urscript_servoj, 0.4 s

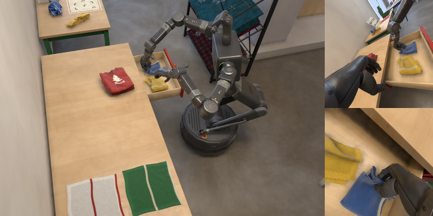R joints 103 30 -120 75 94 -53 29, 576 -191 687, -42 -12 -90, 87 25 -43, 3, tips 16 40 123, 21 59 125, 4 58 125, -13 54 122, -27 56 109. L joints 96 64 -75 124 80 -54 20, 481 152 923, 15 -15 -98, -70 68 -21, 40, tips 15 -20 124, 21 -74 125, 4 -75 125, -13 -75 121, -27 -77 109. Torso joints 172. Base. Camera 594 1566 2383, -6 -62 -78, -100 2 6
servoj([1.7944, 0.5302, -2.0976, 1.3075, 1.6485, -0.9171, 0.5027]) # right
rq_move(246) # right
set_thumb([0.016, 0.040, 0.123]) # right
set_index([0.021, 0.059, 0.125]) # right
set_middle([0.004, 0.058, 0.125]) # right
set_ring([-0.013, 0.054, 0.122]) # right
set_little([-0.027, 0.056, 0.109]) # right
servoj([1.6770, 1.1198, -1.3029, 2.1638, 1.3981, -0.9357, 0.3431]) # left
rq_move(149) # left
set_thumb([0.015, -0.020, 0.124]) # left
set_index([0.021, -0.074, 0.125]) # left
set_middle([0.004, -0.075, 0.125]) # left
set_ring([-0.013, -0.075, 0.121]) # left
set_little([-0.027, -0.077, 0.109]) # left
set_torso([0.172])
set_base([0.000, 0.000, 0.0000])

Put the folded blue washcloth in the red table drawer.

servoj([1.7927, 0.5263, -2.0938, 1.2982, 1.6486, -0.9161, 0.4990]) # right
rq_move(255) # right
set_thumb([0.017, 0.053, 0.118]) # right
set_index([0.021, 0.050, 0.122]) # right
set_middle([0.004, 0.053, 0.123]) # right
set_ring([-0.012, 0.053, 0.122]) # right
set_thumb([0.015, -0.019, 0.124]) # left
